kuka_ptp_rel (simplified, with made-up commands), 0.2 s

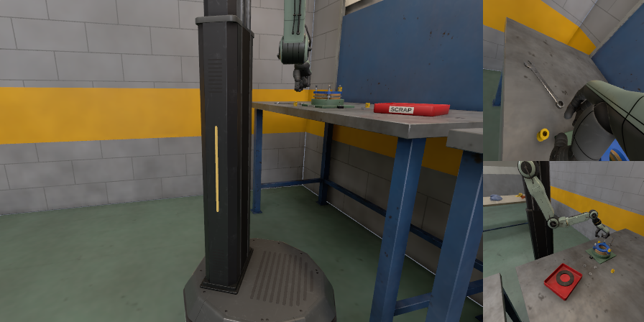R joints -90 17 93 -8 -74 12, 85 612 932, 1 -1 -100, 21 98 -1, 17, tips 22 31 128, 23 82 130, 8 53 89, -14 48 79. Torso joints 746. Base. Camera 151 -890 942, -24 94 -26, 97 25 1

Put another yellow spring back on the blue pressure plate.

PTP_REL {A1 -0.72, A2 -0.98, A3 -2.96, A4 0.56, A5 4.34, A6 -0.63}
GRIP(17.6)
